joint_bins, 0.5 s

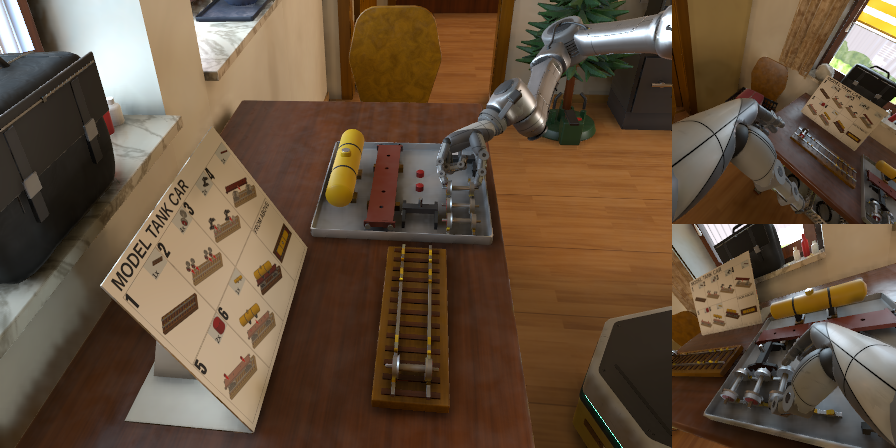R joints 20 72 -46 124 9 -31 129, 604 -248 53, 30 75 -58, 92 -39 -2, 33, tips 13 15 134, 17 82 135, 7 47 73, -11 43 65. L joints -52 101 54 135 72 -30 109, 532 349 291, 31 -76 -57, -88 -46 12, 104, tips 9 10 133, 25 -112 135, 6 -113 135, -11 -113 131. Torso joints 576. Base. Camera 1066 740 707, -15 -80 -58, -97 22 -5

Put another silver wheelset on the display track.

171 116 114 134 153 94 123 45 128 128 129 128 128 128 128 128 124 128 129 126 128 128 128 128 128 128 128 255 128 128 128 128 128 128 128 128 128 128 128 128 128 128 128 128
